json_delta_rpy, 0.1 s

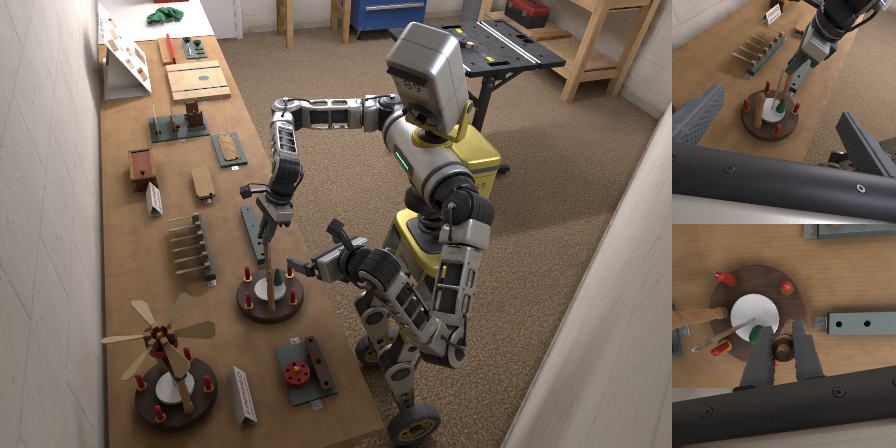R 469 -21 173, 32 7 -95, 21 -98 0, 18. L 404 217 337, 32 -82 -47, -93 -37 0, 110. Base. Camera 636 944 1101, -26 -70 -67, -95 31 5

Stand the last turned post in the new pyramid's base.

{"right": {"grip": 0.00}}
